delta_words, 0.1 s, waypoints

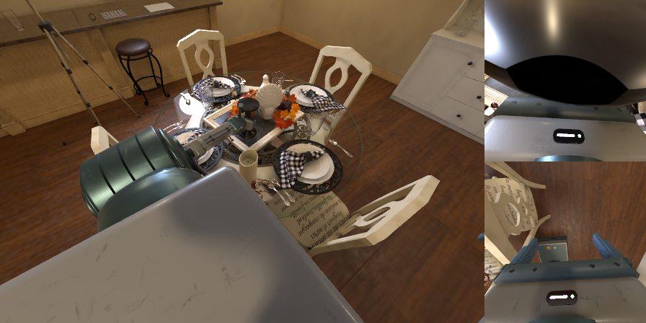R 688 535 109, 0 100 0, 57 0 -82, 110. L 36 712 848, 37 49 78, 90 0 -43, 59. Camera 1619, 0 79 61, 100 0 0

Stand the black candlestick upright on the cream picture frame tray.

R near 1 tipaway 0 L right 12 down 28 away 23 ccw 1 close 10
